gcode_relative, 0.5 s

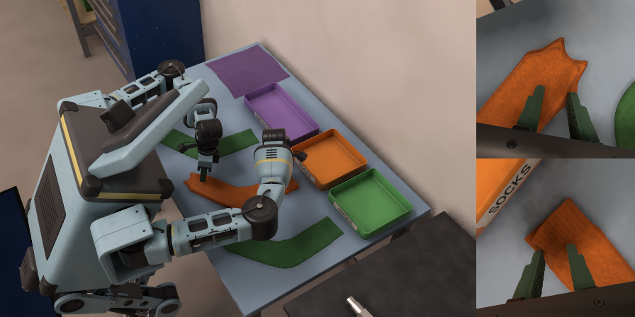R 608 -59 850, 15 1 -99, -43 -90 -8, 30. L 367 64 849, -19 -2 -98, 42 90 -10, 30. Base. Camera 85 -971 2167, 24 60 -76, 91 -41 -3

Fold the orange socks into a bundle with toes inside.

T1 G91 G1 X15.4 Y28.4 Z43.7 A-0.5 B0.6 C4.5 S29.5
T2 G91 G1 X13.1 Y27.8 Z6.1
M100 (base) 0.0 -0.4 0.0
